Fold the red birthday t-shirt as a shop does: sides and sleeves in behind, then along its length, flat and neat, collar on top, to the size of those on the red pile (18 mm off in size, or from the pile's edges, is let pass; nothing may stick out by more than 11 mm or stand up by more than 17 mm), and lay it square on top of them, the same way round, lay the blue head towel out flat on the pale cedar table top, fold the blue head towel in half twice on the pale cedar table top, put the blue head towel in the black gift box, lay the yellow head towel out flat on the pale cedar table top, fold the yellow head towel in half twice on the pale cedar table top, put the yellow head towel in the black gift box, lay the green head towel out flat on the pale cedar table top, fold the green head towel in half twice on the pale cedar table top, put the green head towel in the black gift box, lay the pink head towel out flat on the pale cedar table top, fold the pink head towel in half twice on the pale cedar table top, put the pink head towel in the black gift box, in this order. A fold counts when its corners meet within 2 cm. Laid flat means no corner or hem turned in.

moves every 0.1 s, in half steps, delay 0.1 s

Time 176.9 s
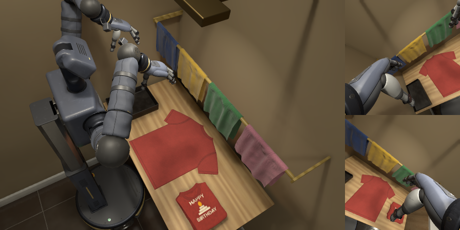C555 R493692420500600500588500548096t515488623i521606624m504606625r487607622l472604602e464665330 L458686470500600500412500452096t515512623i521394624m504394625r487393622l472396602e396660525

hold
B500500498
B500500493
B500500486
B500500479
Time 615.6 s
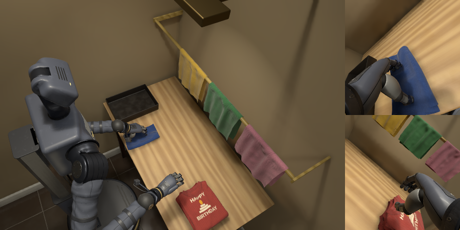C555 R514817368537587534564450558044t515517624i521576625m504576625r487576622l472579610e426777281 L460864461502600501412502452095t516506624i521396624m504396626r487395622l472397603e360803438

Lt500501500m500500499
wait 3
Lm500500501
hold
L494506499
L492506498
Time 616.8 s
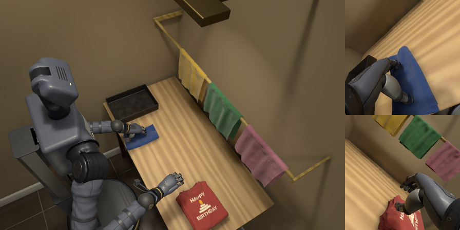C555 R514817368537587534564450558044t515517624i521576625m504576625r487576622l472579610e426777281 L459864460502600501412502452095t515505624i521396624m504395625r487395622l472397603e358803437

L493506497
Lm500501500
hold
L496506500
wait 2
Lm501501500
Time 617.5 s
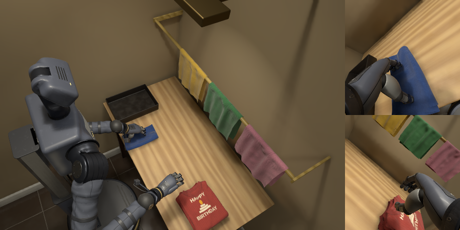C555 R514817368537587534564450558044t515517624i521576625m504576625r487576622l472579610e426777281 L458864460502600501412502452095t516505624i521396624m504396625r487395622l472397603e358802437

hold
L500498500t501501500
L498494499e497500507
L498490499t501500500i500501501m500501500r500501500l500501500e493498515
L497484501t500502500m499500500e492498518
L498482499501500498500t499501501i500503501m499503500r500503500l500502501e492498518
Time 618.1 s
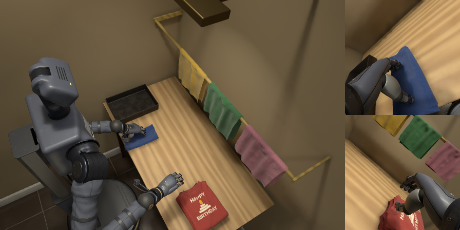C555 R514817368537587534564450558044t515517624i521576625m504576625r487576622l472579610e426777281 L458862460502600501412502452095t516506624i521396625m505397625r487396622l472398603e356802440

L498484499503500495500e488496516
L496488498503500493500t499497500i500505500m500505500r500504500e484494515
L495490497503500493500t500493501i500502501m500499500r500504500l500503502e483494512
L493492497503500493500t499500500i500499500m500501500r500501500l500501501e482494509
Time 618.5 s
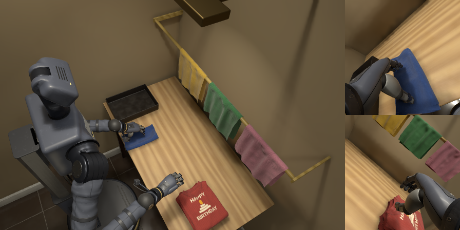C555 R514817368537587534564450558044t515517624i521576625m504576625r487576622l472579610e426777281 L458859460505600503413506452090t515506625i521401626m504400625r487399622l472399604e353801443

L490494498503502493500t500499500i500501500r500504500l500503502
L489496495503502493500t500495501i500505500m500503500r500505500l500505502
L488496497505500494500t500497500i500499499m500505500r500504500l500503502
L489496495505500494500t500497499i500503498m500505500r500504500
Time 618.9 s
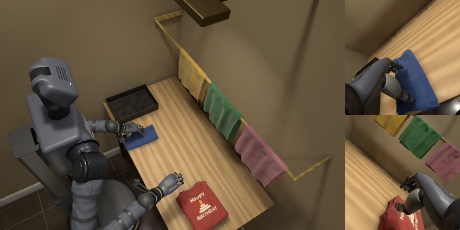C555 R514817368537587534564450558044t515517624i521576625m504576625r487576622l472579610e426777281 L456858459511599506413512453083t515502625i521406628m504401625r488404622l472404606e349800442

L489496495503500493500m500505500r500505500l500501501
L486498496503500493500t500497499i500503498m500505500l500505502
L486500496503500493500t500495500m500505500r500505500e480492495
L487500494503502493500t500494500i500504500m500505500r500505500e480492500
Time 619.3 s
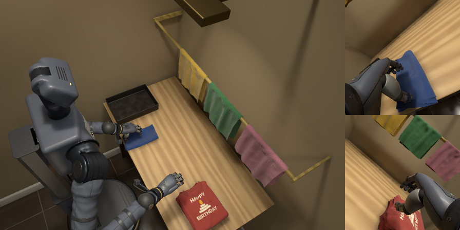C555 R514817368537587534564450558044t515517624i521576625m504576625r487576622l472579610e426777281 L453857458516598509413518453075t515499624i521408625m504408625r488409622l472407608e345798439

L487500494506500492500t500494500m500505500r500505500l500505501e481490498
L485502495506500492500t500495500i500505500m500505500r500505500l500506501e481490493
L484504492504500491500t500495500i500504500m500505500r500504500l500506500e480490491
L482504492504500491500t500495500i500504500m500505500r500505500l500505500e480488486
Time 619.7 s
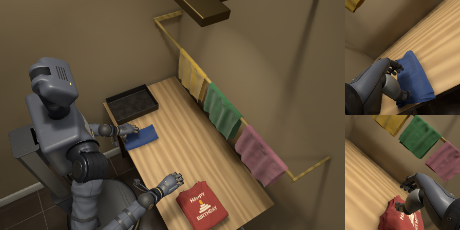C555 R514817368537587534564450558044t515517624i521576625m504576625r487576622l472579610e426777281 L451857457521597512414524454064t515493624i521413626m504413625r488415622l472413609e342796439

L480506491504500491500t500495500i500504500m500505500r500504500l500504500e481488480
L480506491504500491500t500496500i500505500m500505500r500505500l500505500e482488476
L480508491504500491500t500496500i500505500m500505500r500504500e484488473
L480508491503500493500t500496500i500505500m500505500r500505500l500504500e487486467
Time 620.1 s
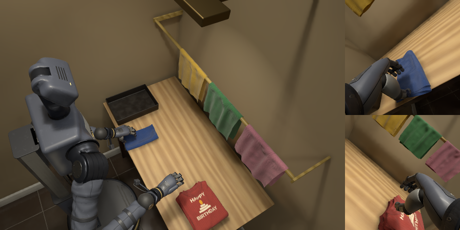C555 R514817368537587534564450558044t515517624i521576625m504576625r487576622l472579610e426777281 L447858455528595515416532455052t515486624i521419626m504420625r488421622l472420609e337793434

L479510488504500491500t500496500i500505500m500505500r500504500l500503500e487486461
L478510490506500492500t500496500i500505500m500505500r500505500l500505500e491486454
L480514491506500492500t500496500i500505500m500504500e498488448
L483518490503500493500t500496500i500505500m500504500r500503500l500503500e501490456
